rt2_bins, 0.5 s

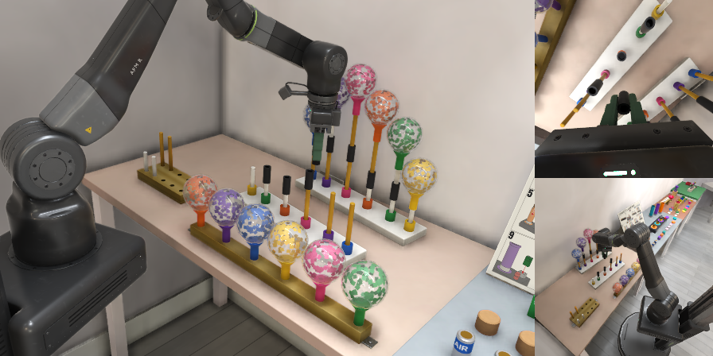R 557 -344 196, 0 1 -100, 94 35 1, 18. Base. Camera -518 -669 661, 83 35 -43, 41 -91 4

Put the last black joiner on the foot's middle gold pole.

0 65 77 144 127 128 126 255 128 128 128
